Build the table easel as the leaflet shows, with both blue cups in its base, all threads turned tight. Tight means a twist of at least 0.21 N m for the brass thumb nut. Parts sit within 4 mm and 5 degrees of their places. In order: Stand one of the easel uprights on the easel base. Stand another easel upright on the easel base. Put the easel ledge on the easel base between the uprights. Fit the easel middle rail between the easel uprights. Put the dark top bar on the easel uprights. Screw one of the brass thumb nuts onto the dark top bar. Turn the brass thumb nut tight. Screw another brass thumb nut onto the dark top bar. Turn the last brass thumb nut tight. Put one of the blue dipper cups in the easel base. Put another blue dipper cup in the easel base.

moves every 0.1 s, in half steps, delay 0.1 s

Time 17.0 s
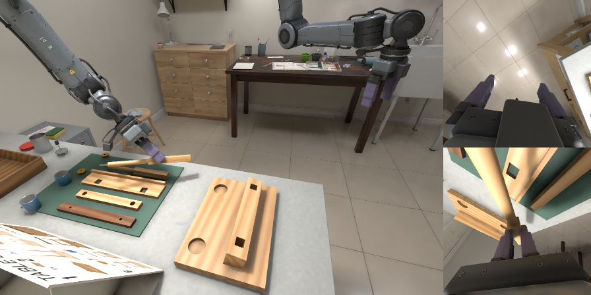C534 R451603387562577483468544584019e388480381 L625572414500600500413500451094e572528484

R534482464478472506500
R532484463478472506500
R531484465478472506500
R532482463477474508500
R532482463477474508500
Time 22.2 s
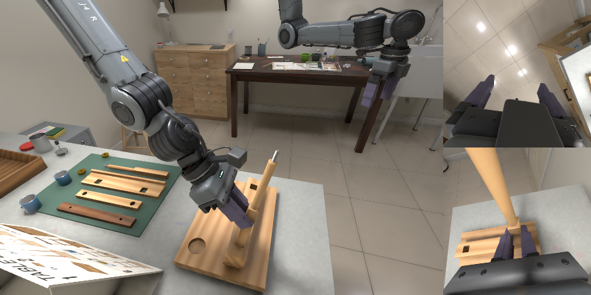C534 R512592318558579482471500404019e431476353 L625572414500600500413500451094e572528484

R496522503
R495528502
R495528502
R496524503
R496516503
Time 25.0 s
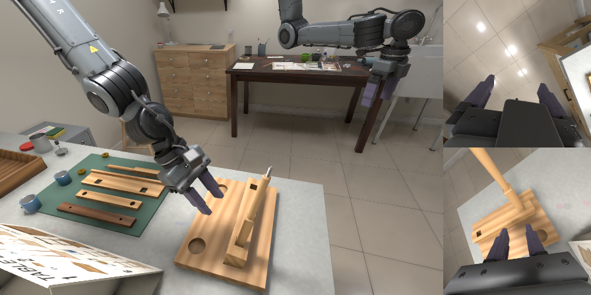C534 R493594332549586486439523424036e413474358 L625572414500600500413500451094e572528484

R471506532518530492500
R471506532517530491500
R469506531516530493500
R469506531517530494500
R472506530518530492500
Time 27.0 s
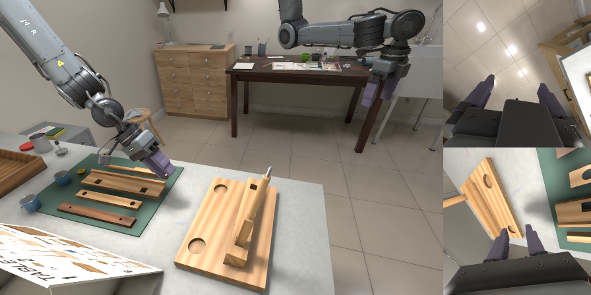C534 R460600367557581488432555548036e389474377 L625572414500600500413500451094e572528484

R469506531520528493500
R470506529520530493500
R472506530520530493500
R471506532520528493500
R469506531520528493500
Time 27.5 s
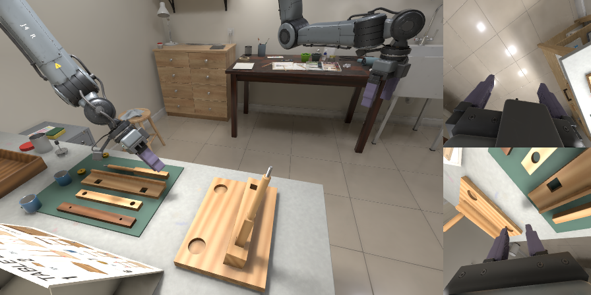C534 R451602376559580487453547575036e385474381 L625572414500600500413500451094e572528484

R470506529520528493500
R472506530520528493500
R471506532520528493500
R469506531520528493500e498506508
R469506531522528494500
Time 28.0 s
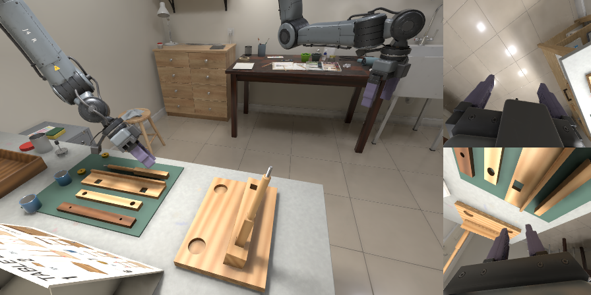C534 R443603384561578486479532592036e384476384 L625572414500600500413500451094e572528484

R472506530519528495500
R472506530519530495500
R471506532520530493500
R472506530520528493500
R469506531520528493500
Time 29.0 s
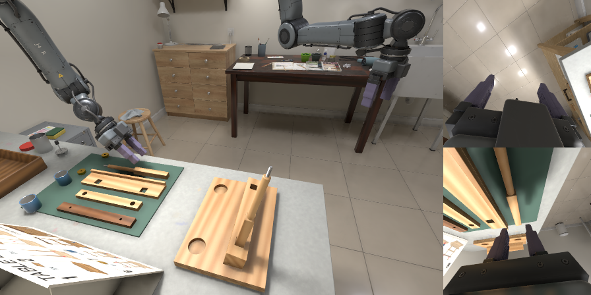C534 R429610399562576483526500597036e383483392 L625572414500600500413500451094e572528484

hold
R499502497
hold
hold
R502508501
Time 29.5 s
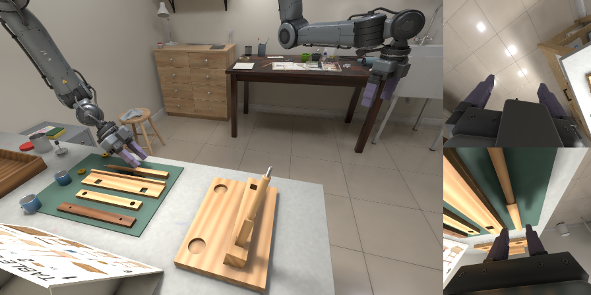C534 R429613399562577483527499596036e384487393 L625572414500600500413500451094e572528484

R500518500498500499500
R502528501
R499534502
R499536502e522536510
R500532500499500502500
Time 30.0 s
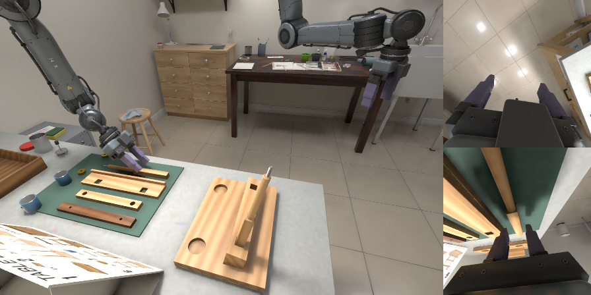C534 R429620399562576483527500596036e388494396 L625572414500600500413500451094e572528484

R501522498
R499514502
hold
hold
hold
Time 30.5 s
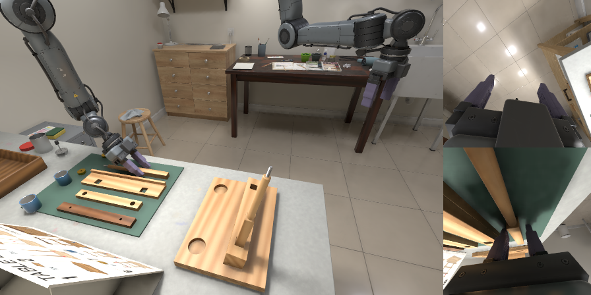C534 R429625399562576482527500596036e390497398 L625572414500600500413500451094e572528484

R498500499500500500492
hold
hold
hold
hold
R500500500500500500492
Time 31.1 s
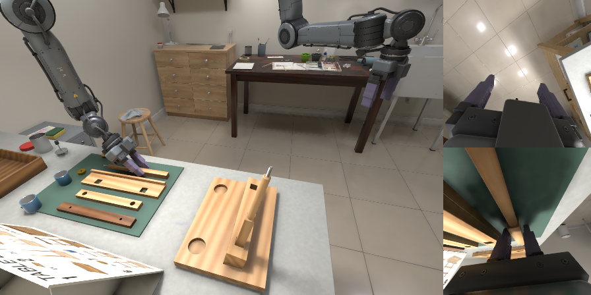C534 R429625399562576482527500596028e390497398 L625572414500600500413500451094e572528484

hold
R500500500500500500492
hold
R500500500500500500492
R500498500
R500490500
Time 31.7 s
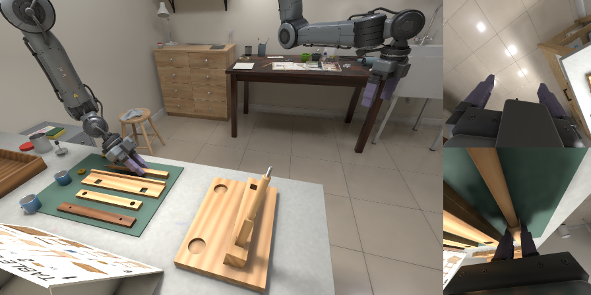C534 R429625399562576482527500596019e390497398 L625572414500600500413500451094e572528484

R501478498
R504460497500498500500
R506448497497496501500
R512454495492488502500
R525464493485480503500
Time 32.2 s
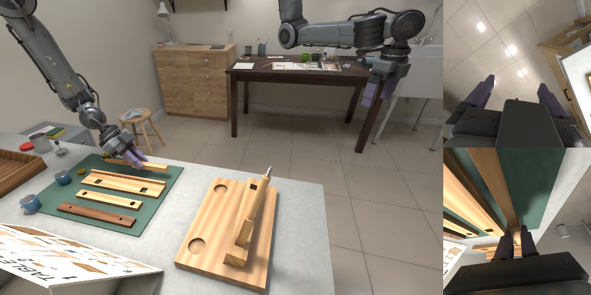C534 R430614398562577483522504597019e385488392 L625572414500600500413500451094e572528484

R535474487482476504500
R538482485481474505500
R538484485478472506500
R540484486478472506500
R540482486478472506500
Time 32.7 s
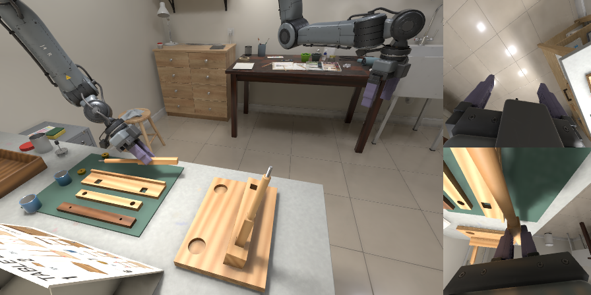C534 R439609395562577483499522598019e385484389 L625572414500600500413500451094e572528484

R538482485478472506500
R538484485478474506500
R540484486478474506500
R540484486478472506500
R538482485478472506500e510494483
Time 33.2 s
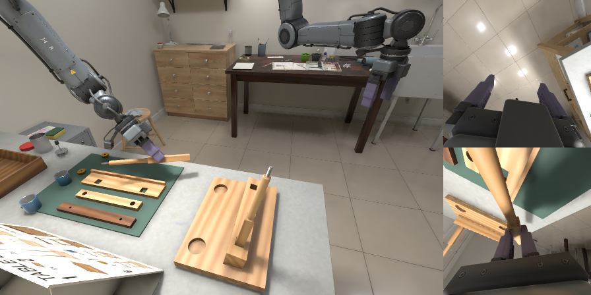C534 R452604390561577483470543585019e386480384 L625572414500600500413500451094e572528484

R538482485478472506500
R538482485478472506500
R538484485478472506500
R538484485478472506500
R540482486478472506500
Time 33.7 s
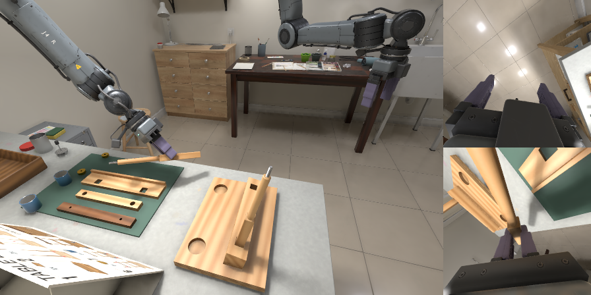C534 R462599386561578484446556563019e389479380 L625572414500600500413500451094e572528484

R538484485478474506500
R538484485478474506500
R538482485478472506500
R540482486478472506500
R540484486478472506500
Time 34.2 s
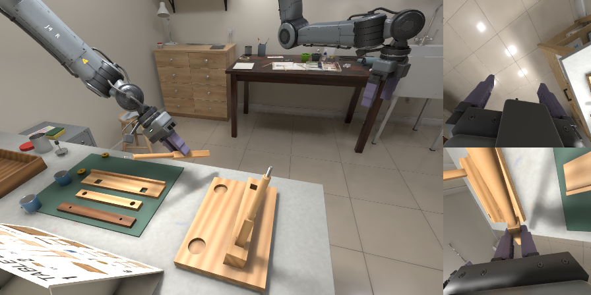C534 R473594382560578483429562533019e391478377 L625572414500600500413500451094e572528484

R540484486478472506500
R538484485478472506500
R538482485478472506500
R538482485478472506500e518496480
R538484485478472506500
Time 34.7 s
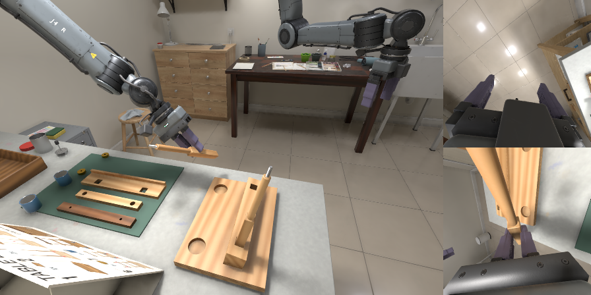C534 R484590378560578483421561499019e395478373 L625572414500600500413500451094e572528484

R539484483478474506500
R539484488478474506500
R540482486478472506500
R538486485478472506500
R539488483478472506500
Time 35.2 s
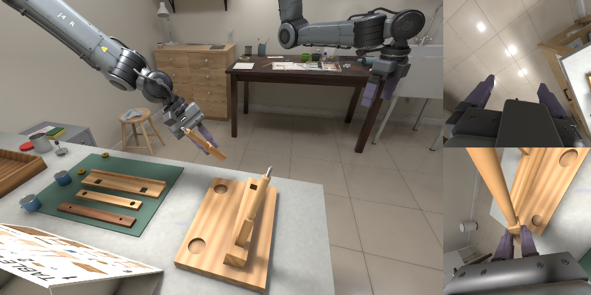C534 R494586374560578482422553468019e399478369 L625572414500600500413500451094e572528484

R541490484478472506500
R541492484480472507500
R541494484480472507500
R541494484478472506500
R541496484478472506500
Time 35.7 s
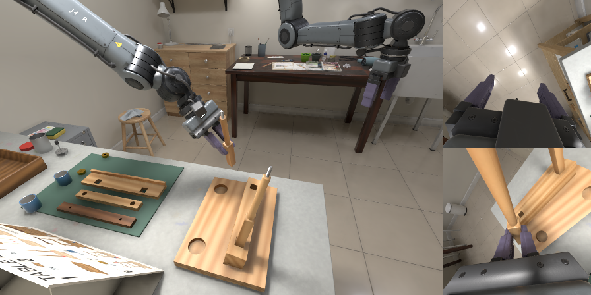C534 R507583369560578483433537435019e409479364 L625572414500600500413500451094e572528484

R541498484478472506500e542500478
R541498484480472507500
R544496483480474507500
R541496484478474506500
R543496485478472506500
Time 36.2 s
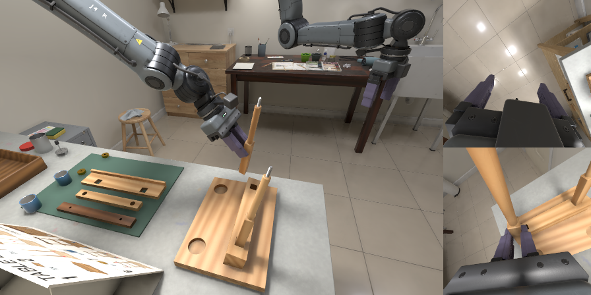C534 R517583365559579483450519416019e418479359 L625572414500600500413500451094e572528484

R541498484480472507500
R538500485480474507500
R524512490485482506500
R511522497492490502500
R502522501496494500500
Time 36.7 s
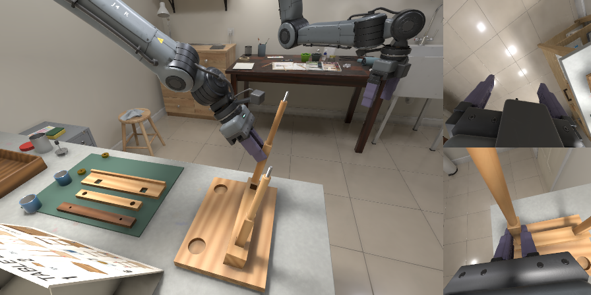C534 R527585361559579482470501405019e429481356 L625572414500600500413500451094e572528484

R497518501
R497510501
R497504501
hold
hold
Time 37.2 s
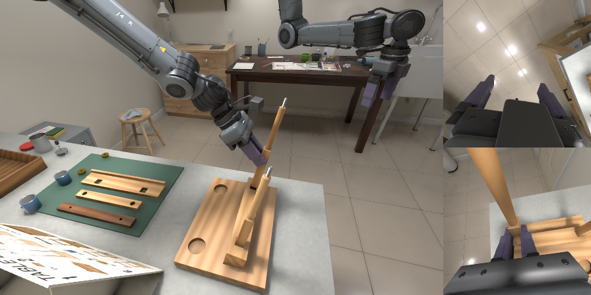C534 R526588361559579482471500404019e430482356 L625572414500600500413500451094e572528484

hold
R500504500
R498508499
R497512501
R497514501
R497512501
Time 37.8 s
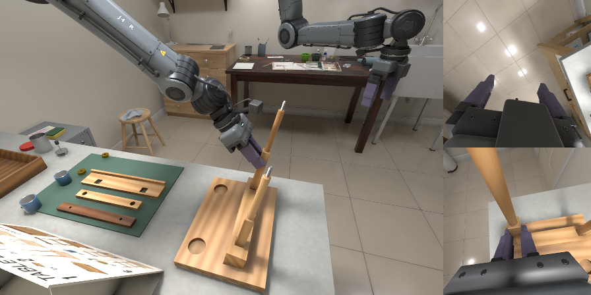C534 R526590361559579482471500404019e430483357 L625572414500600500413500451094e572528483

R497508501
R500504500
hold
R500500500
R500500500499500502500
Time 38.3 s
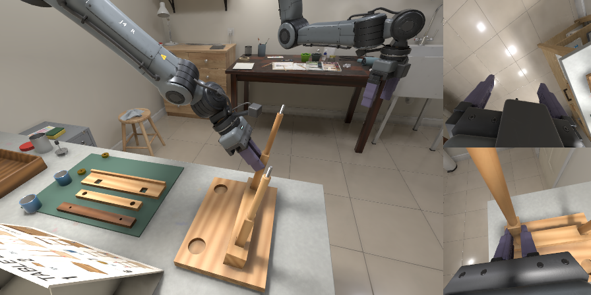C534 R525592361559579482471500404019e430484357 L625572414500600500413500451094e572528484

hold
hold
R498504499
R497510501
R495522502
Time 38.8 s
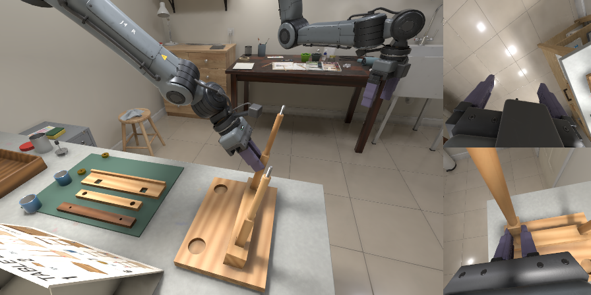C534 R525592362559579482471500404019e431484357 L625572414500600500413500451094e572528484

R495530502
R495528502
R495522502
R495516502501502498500
R497510501
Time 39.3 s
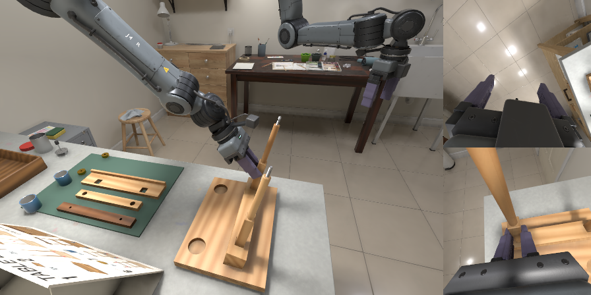C534 R524600362559579482470500404019e432489359 L625572414500600500413500451094e572528484

R500504500500500500500
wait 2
R499504502500500500540
R499504502500500500540
R499504502500500500540
R499504502500500500540
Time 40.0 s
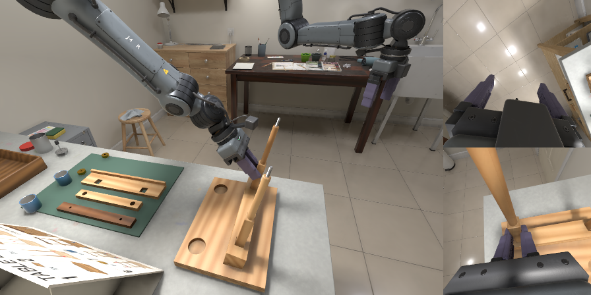C534 R524600362559579482470500404019e432489359 L625572414500600500413500451094e572528483

R500504500500500500540
R501500498500500500537
hold
hold
R497498501
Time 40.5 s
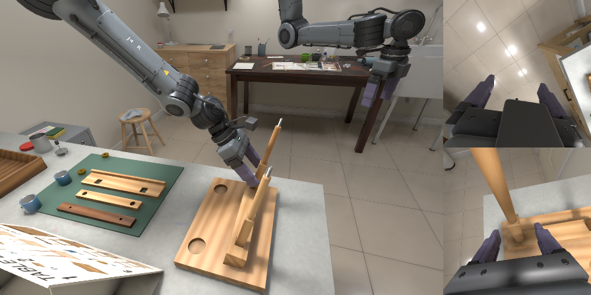C534 R524600362559579482470500404073e433489360 L625572414500600500413500451094e572528484

R492492502501500503500
R486484504502500508500
R473474508504500514500
R457468510506500517500e478458483
R438474516506500517500
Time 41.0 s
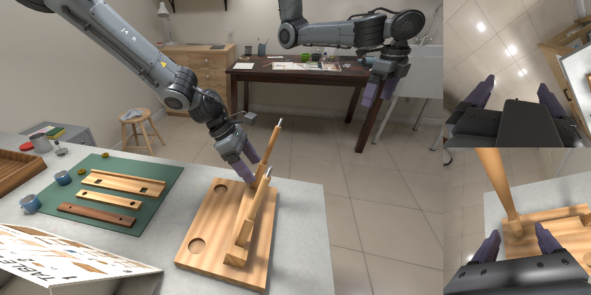C534 R519596364553583484470500405073e429483357 L625572414500600500413500451094e572528483

R421488518506498517500
R408504521505498516500
R401514520503500515500
R397518520506500515500e437490522
R397518520506498515500e438490525
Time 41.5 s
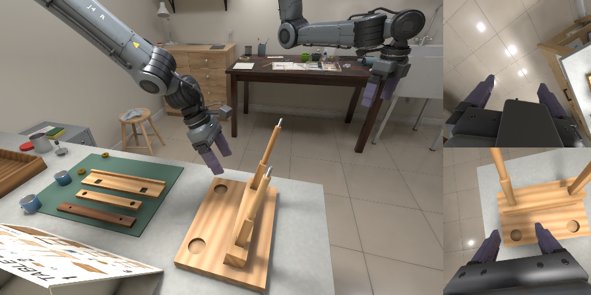C534 R498594368540591488471500404073e418477358 L625572414500600500413500451094e572528483

R396518522504498514500
R397516520504500514500e445488529
R397516520504500514500e443488532
R397516520504500514500
R397518520504500514500
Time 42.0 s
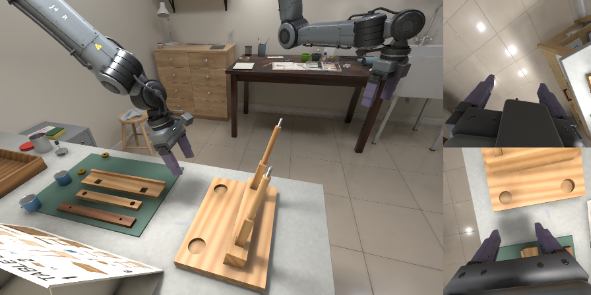C534 R466600375527596492472500404073e398473367 L625572414500600500413500451094e572528484

R397516520504500514500
R397516520506498515500e460486530
R397516520506498515500
R397516520504500514500
R397516520504500514500
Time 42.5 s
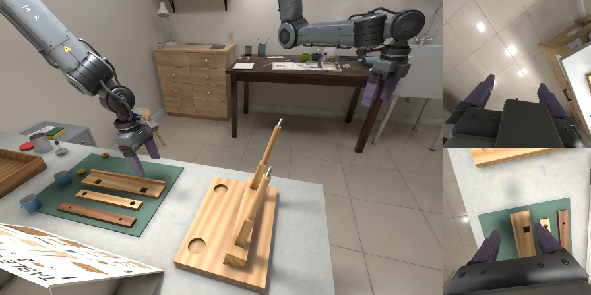C534 R439604380515599496473501404073e390469373 L625572414500600500413500451094e572528483

R396516522503500515500
R400518519504500514500
R418526516503498511500
R440534512502498508500
R471538507502500505500
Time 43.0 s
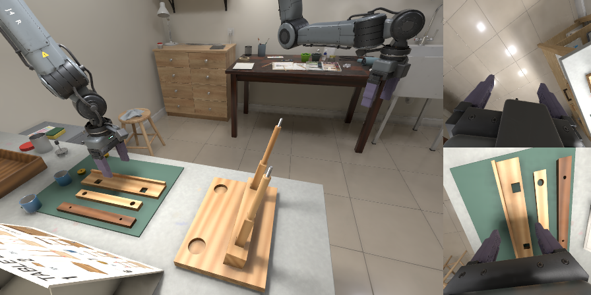C534 R412609385502600500473500404073e385468378 L625572414500600500413500451094e572528483

R492534502
R500518500
R500504500
hold
hold
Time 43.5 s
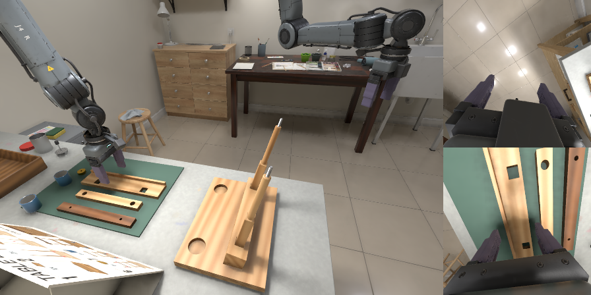C534 R408616386500600500473500404073e388473377 L625572414500600500413500451094e572528484

hold
hold
R501508498
R501518498
R500528500
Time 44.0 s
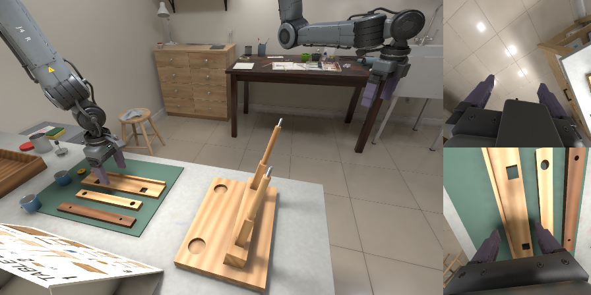C534 R409618386500600500473500404073e390475376 L625572414500600500413500451094e572528484

R500534500
R500534500
R500530500498500499500
R499522502
R498514499
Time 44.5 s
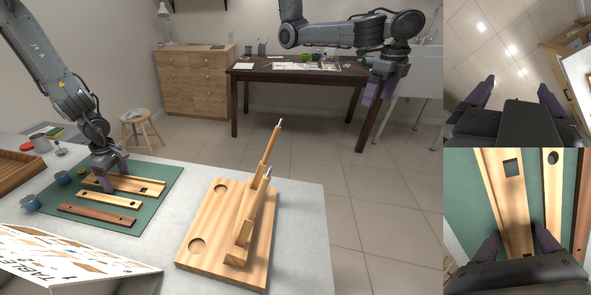C534 R409626386500600500473500404073e394481376 L625572414500600500413500451094e572528484

R501506498
hold
hold
R497500501500500500492
hold
hold
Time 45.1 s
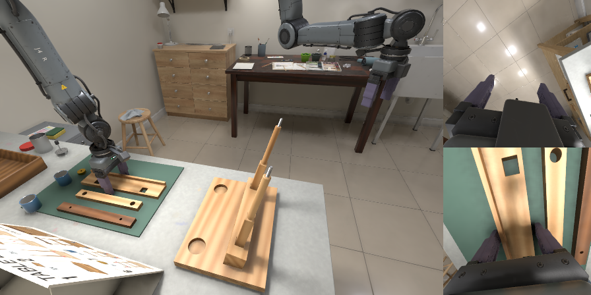C534 R408627386500600500473500404073e395483376 L625572414500600500413500451094e572528484

hold
hold
R500500500500500500492
hold
R501500498500500500492
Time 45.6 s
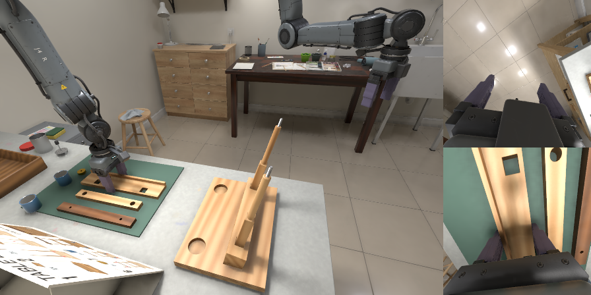C534 R408627386500600500473500404059e395483376 L625572414500600500413500451094e572528484

hold
hold
R500498500
R500484500
R503468499
R518452492502492501500
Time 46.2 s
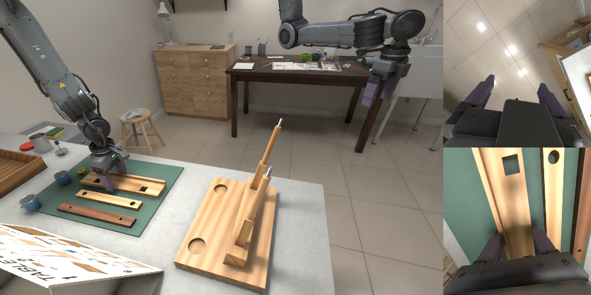C534 R409623386500600500473500404059e393480376 L625572414500600500413500451094e572528484

R538442485503484502500
R560442474503478502500
R575444469503474502500
R581446466503472502500
R580446465505470503500
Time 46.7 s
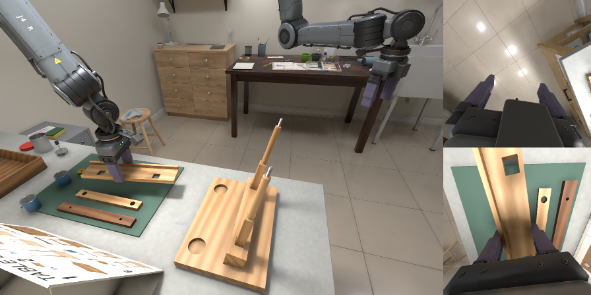C534 R425608379498600502495502400059e391470372 L625572414500600500413500451094e572528484

R580446465506470501500
R581446466504470500500
R580446467503470502500
R579446466505470503500
R580446465505470503500
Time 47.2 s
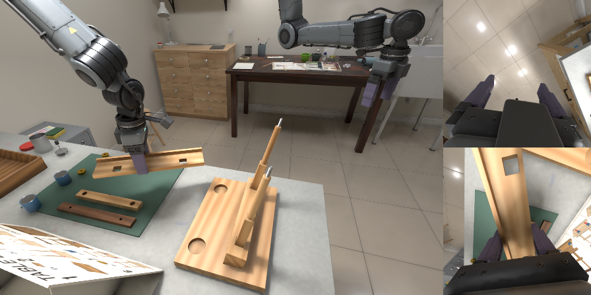C534 R445594370495600505521506403059e397468366 L625572414500600500413500451094e572528484

R580446465503472502500
R580446467503472502500
R580446467505470503500
R581444466505470503500
R580444465505470503500
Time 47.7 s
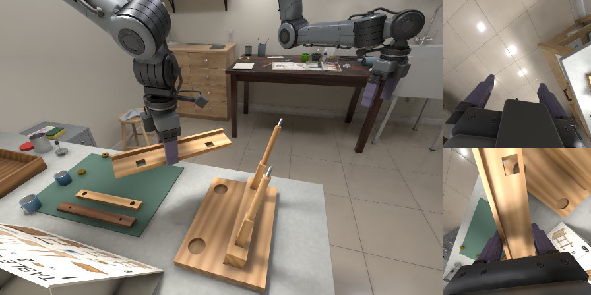C534 R470577359490599508551511415059e416466354 L625572414500600500413500451094e572528484

R580446465503470502500
R580446465503472502500
R580446465505472503500e581466474
R580446467505470503500e594448475
R581444466503470502500e600432481
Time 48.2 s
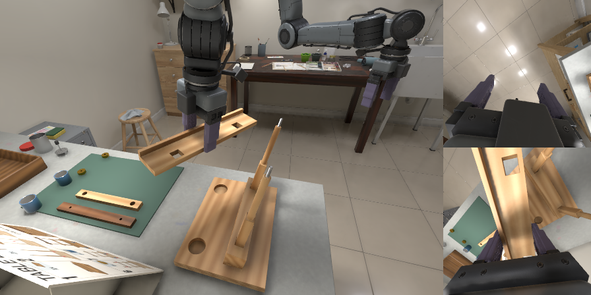C534 R492562350486599509573516433059e439457347 L625572414500600500413500451094e572528484

R580444465503470502500e600430490
R578444464503470502500e594438500 Le497500501
R578446464503470502500e594444509 Le497502498
R578454464503470502500e592454515
R576468463503472502500
